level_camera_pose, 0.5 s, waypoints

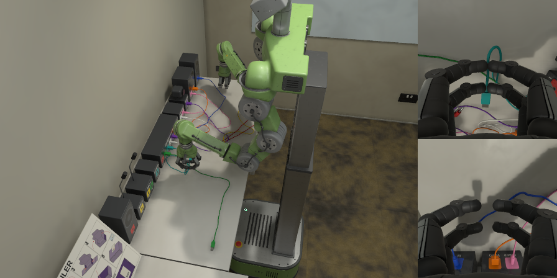R 43 1324 1824, 0 100 0, -23 0 -97, 14, tips 19 -15 131, 18 15 131, -18 15 131, -18 -15 131. L -148 1324 1182, 1 100 4, -99 0 14, 0, tips 19 7 132, 18 -7 132, -18 -9 131, -18 7 131. Base. Camera 2249, -3 70 72, 100 4 0
R511831706500600500477500403014t500500500i500500500m500500500r500500500 L463831546501600504401500514000t500500500i500500500m500500500r500500500 B500500500

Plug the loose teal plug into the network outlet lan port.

R511831706500600500477500403015t500500499 L451831540495600504431499428000t500495497i500509495m500505497r500494497
